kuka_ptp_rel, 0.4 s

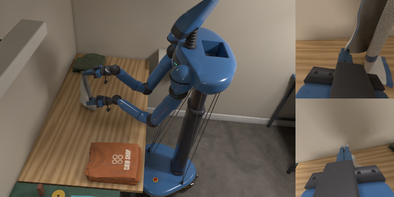R joints -17 23 113 -23 -65 16, 697 -112 387, 96 -8 -28, -8 -100 1, 5. L joints -32 15 83 -50 -38 40, 674 -30 172, 96 -4 -29, -10 -97 -20, 3. Torso joints 706. Base. Camera 323 1342 1479, -5 -75 -66, -99 -2 10

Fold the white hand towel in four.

R: PTP_REL {A1 2.68, A2 -0.03, A3 3.09, A4 6.65, A5 0.03, A6 -5.40}
R: GRIP(6.5)
L: PTP_REL {A1 0.15, A2 -2.51, A3 9.81, A4 2.05, A5 -6.32, A6 -15.33}
L: GRIP(0.0)
